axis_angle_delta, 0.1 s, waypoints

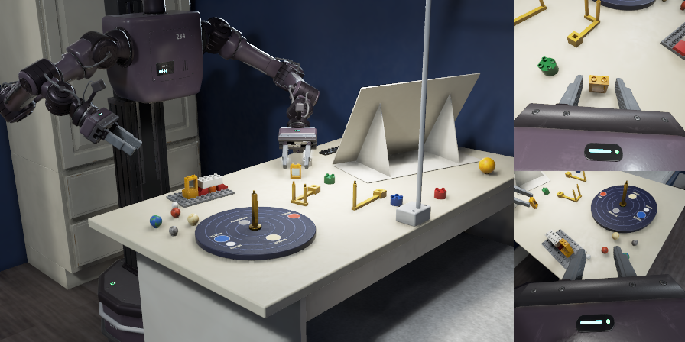R 515 -401 181, 62 53 -58, 65 -76 0, 45. L 598 82 40, 52 -64 -57, -77 -63 0, 51. Base. Camera 1848 -1189 604, -71 63 -31, 67 74 -3

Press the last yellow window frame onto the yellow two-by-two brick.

right position: 0.0 0.0 0.0; rotation: 0.34 0.16 -0.93 0.4
left position: 0.0 0.0 0.0; rotation: 0.92 0.32 0.21 0.6; gripper: 0.0
base: 0.1 0.0 0.0
